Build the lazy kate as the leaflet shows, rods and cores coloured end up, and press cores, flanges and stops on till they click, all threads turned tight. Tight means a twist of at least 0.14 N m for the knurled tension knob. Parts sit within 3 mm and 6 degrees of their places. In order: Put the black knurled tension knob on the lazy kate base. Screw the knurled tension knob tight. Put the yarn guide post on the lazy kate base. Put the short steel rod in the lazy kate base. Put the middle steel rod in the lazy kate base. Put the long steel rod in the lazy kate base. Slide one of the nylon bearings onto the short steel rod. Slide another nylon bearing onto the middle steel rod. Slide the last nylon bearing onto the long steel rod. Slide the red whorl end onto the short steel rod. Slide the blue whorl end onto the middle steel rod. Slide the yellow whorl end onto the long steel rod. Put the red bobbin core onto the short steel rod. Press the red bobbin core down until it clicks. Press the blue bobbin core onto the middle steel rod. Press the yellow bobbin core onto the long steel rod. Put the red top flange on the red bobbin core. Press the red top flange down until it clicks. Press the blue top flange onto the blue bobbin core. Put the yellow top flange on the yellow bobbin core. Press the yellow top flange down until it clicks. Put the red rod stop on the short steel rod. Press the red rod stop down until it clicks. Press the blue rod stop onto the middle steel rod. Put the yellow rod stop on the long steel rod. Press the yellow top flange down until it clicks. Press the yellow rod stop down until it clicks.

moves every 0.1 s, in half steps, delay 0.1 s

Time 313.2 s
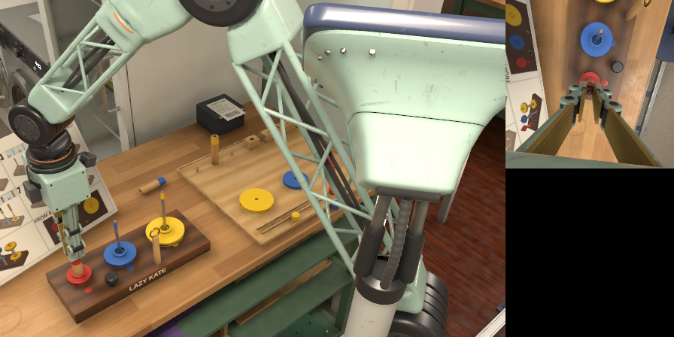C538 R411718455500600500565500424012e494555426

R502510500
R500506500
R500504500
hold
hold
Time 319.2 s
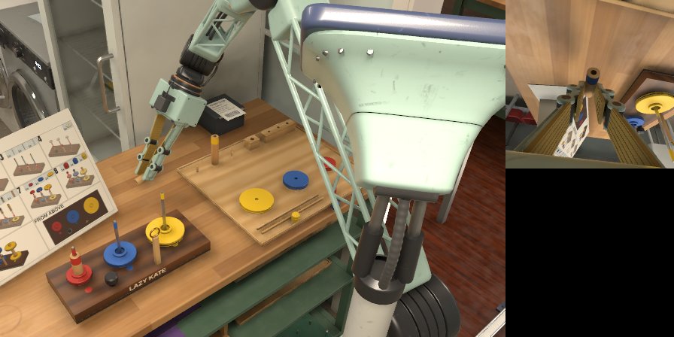C538 R437726535464586465569499427020e514573488

R489468441527500466500
R491468439527500466500
R489470439528500468500
R491472439528500468500
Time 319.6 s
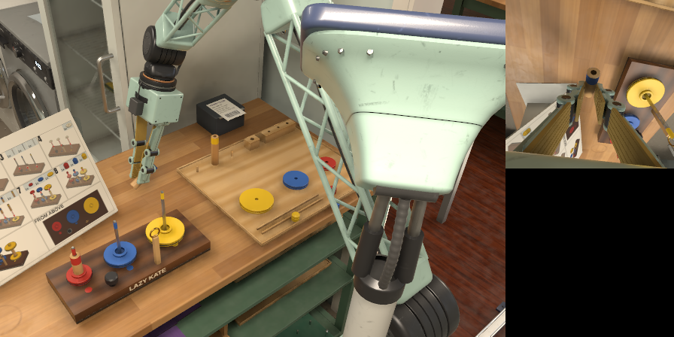C538 R435719523484597482568498427020e509562467

R491474437528502468500
R491474437528502468500
R491476437527500466500
R491476437527500466500
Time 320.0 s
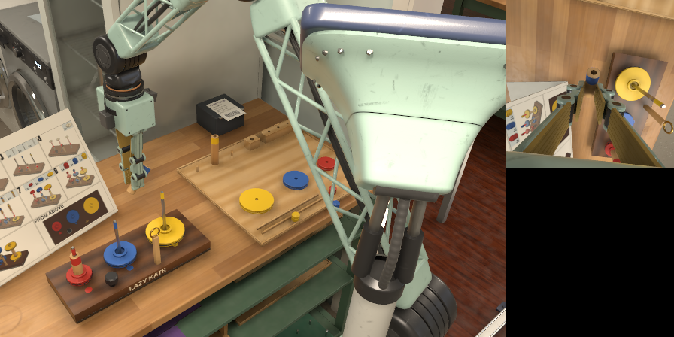C538 R433713511505600502567498426020e503557450

R489476437528502468500
R491476437528502468500
R491476437528502468500
R491478437528502468500
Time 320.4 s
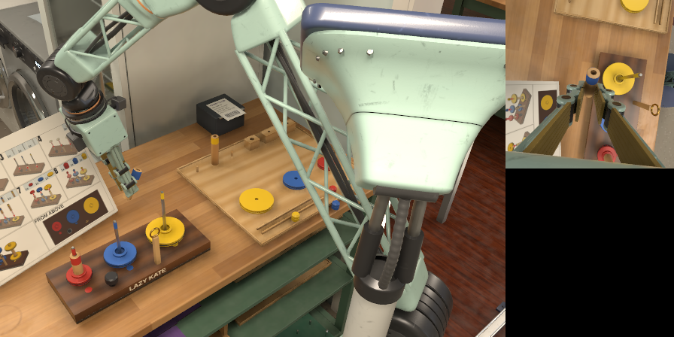C538 R431708498526594521566499425020e493558436

R491476437528502468500
R489476437528502468500
R490472431526502468500
R489474425524502470500
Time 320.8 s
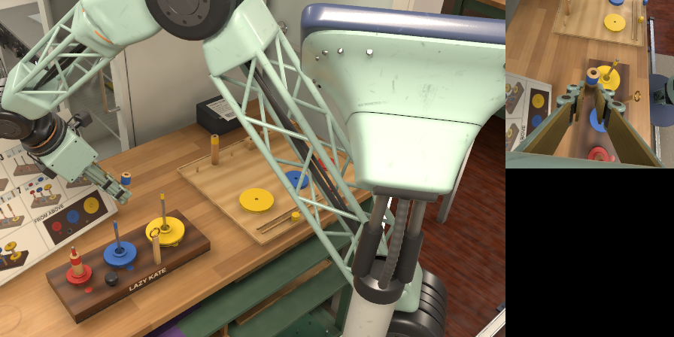C538 R429703485544581538565501424020e481563424

R490478433517502477500
R492484449
R500492474501502494500
hold
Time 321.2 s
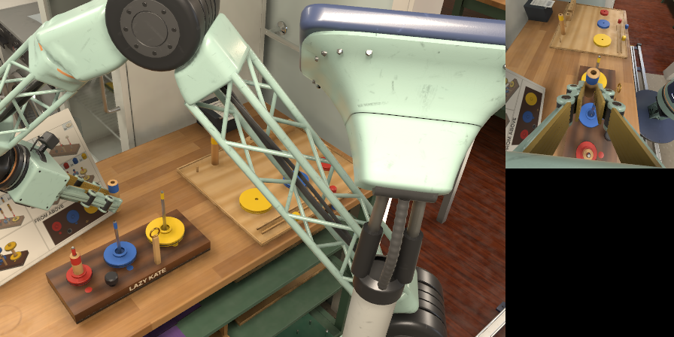C538 R427698473553571547565501424020e474567416

hold
R500502500
hold
hold
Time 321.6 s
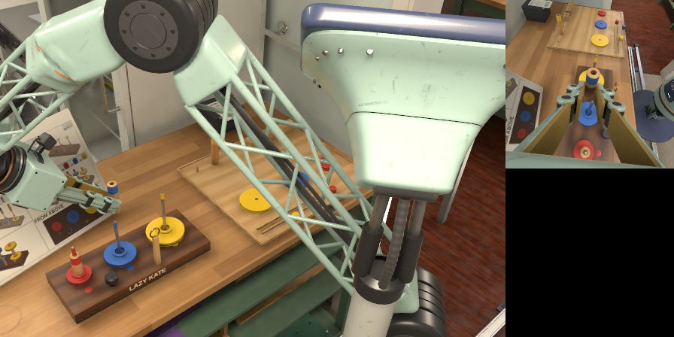C538 R427698472554571546564500423020e474567416

hold
R500502498
hold
hold
hold
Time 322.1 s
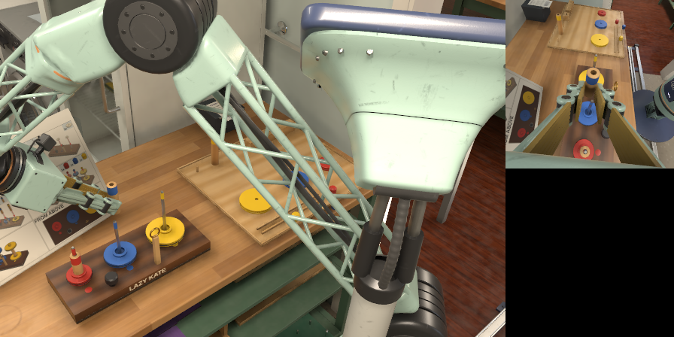C538 R427698472554570546564500424020e474567416

R500502498
R499504494
R498506488
R500506484
R500506486
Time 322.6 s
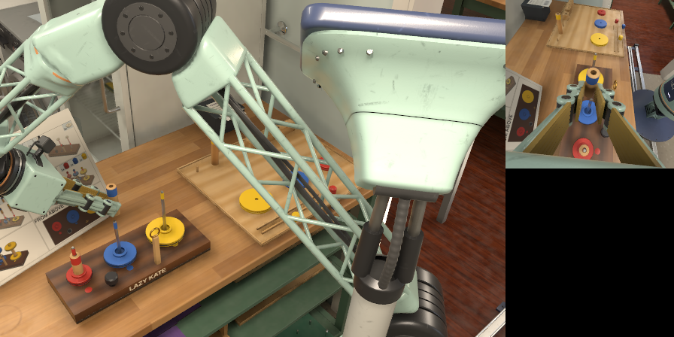C538 R427699470554570546564500424020e473567415

R499508492498500500500
R499510496
R500512500
R500514500
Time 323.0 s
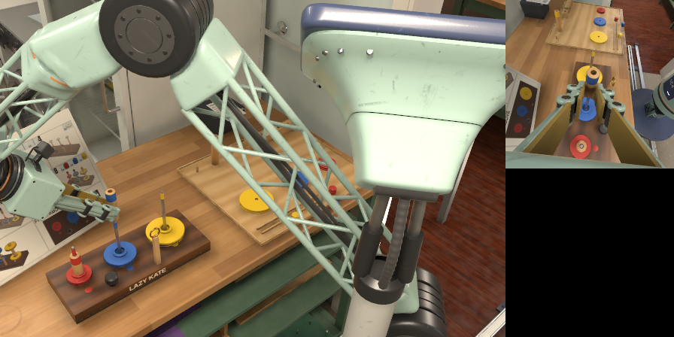C538 R427701469554571545564500424020e472568415

R500514500
R500510500
hold
R500500500
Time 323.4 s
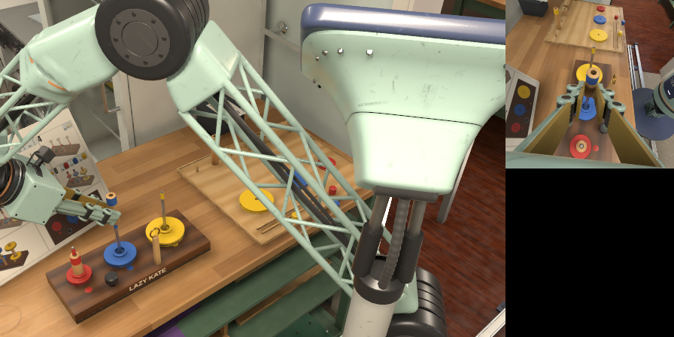C538 R427704469554571545564500424020e471569415

hold
hold
hold
R500518500
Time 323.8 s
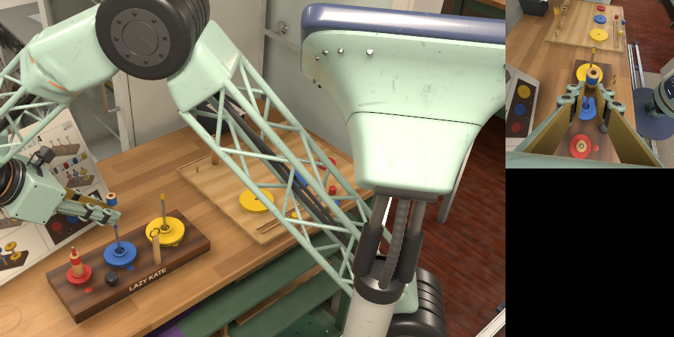C538 R427703469554571545564500424020e472569415

R500542500
R500570502
R500584500
R500584500
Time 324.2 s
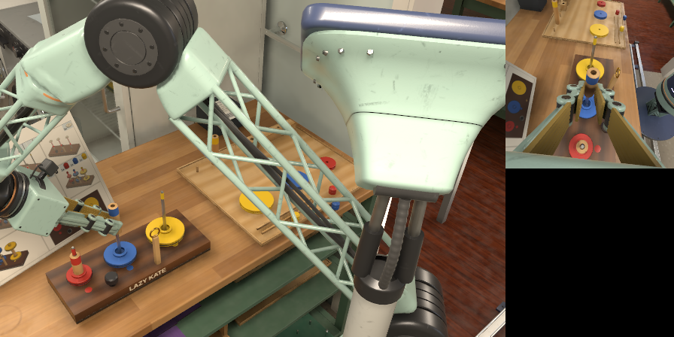C538 R427716469555570546564499423020e465575416

R500568500
R500544500
R500526500
R500516500
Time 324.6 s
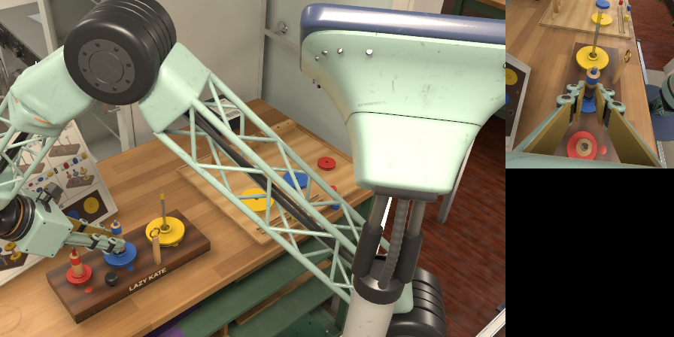C538 R427726469555570546564500423020e460580417

R500512500
R500514500
hold
hold
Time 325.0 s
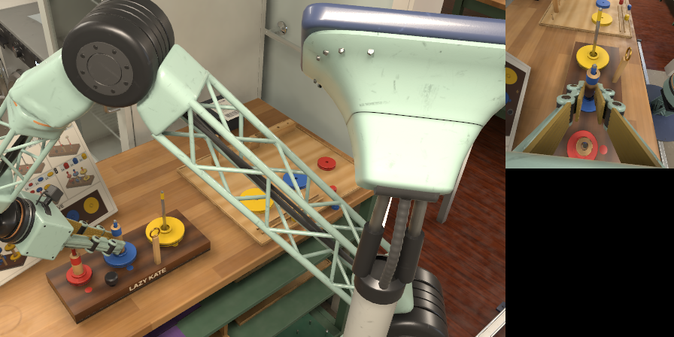C538 R427727469555569547564500424020e459580417

R502508502
R500504502
R499504504
R495504507
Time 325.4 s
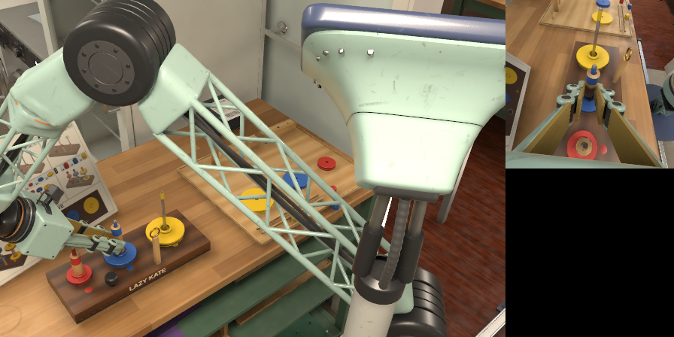C538 R427727469555570546564500423020e460580417

R494504503
R495504497
R499504492
R505504491
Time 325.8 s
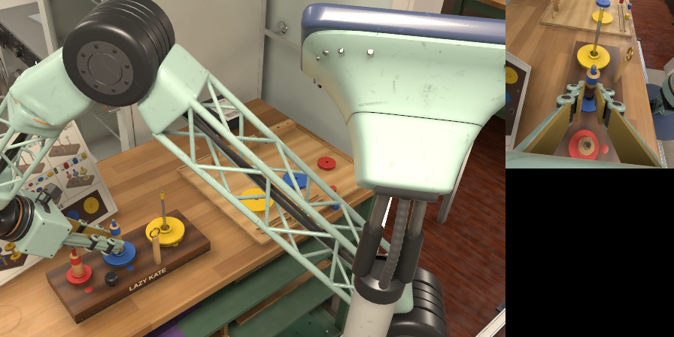C538 R426727469555570546564500423020e459580417

R509504493
R510500499
R507500503
R507500507
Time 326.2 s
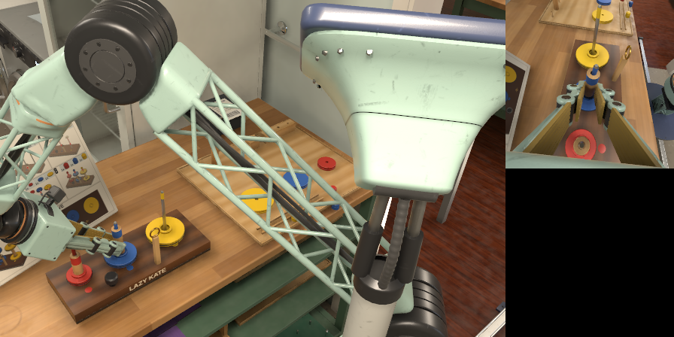C538 R428727468553571546565501424020e461579416

R503500510
R498500510
R493500507
R492500501
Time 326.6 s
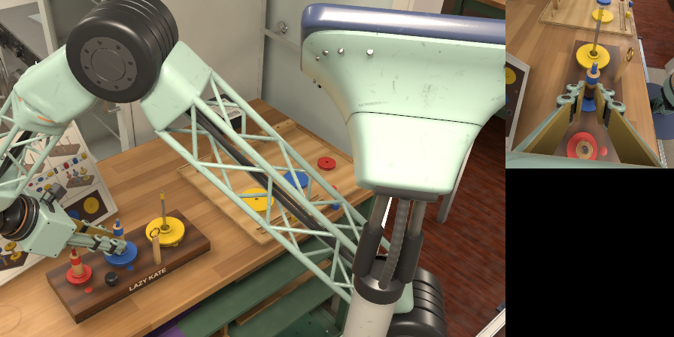C538 R427727470554571545564499423020e460580418

R497502496
R501504494
R503504495
R502504498
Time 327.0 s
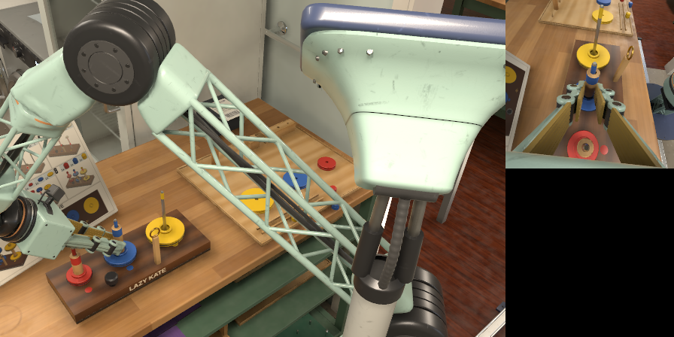C538 R427728469554571546565500424020e459580417

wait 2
R500504500
R500508502
R502510502
R502512502
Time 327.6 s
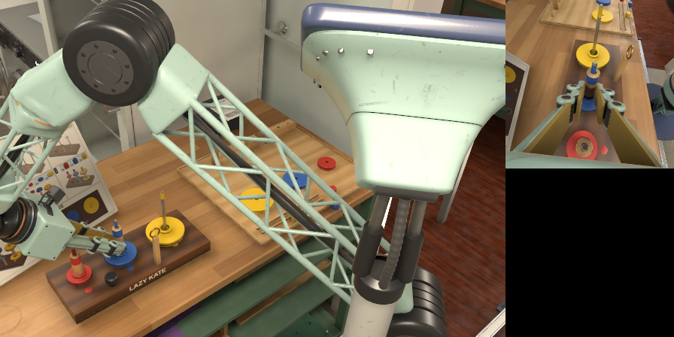C538 R427728469554570546564500424020e459581417

hold
hold
R500506502
R498502500
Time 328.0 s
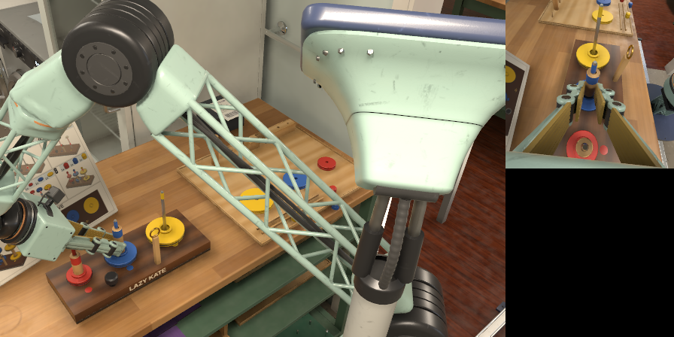C538 R427728469554570546565500424020e459581417

hold
R498502500
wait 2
R500502500500500502511
hold
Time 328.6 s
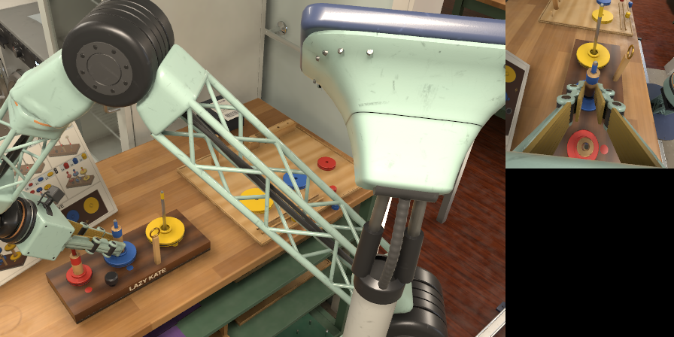C538 R427728469554571546564500423020e459581417

hold
hold
hold
hold
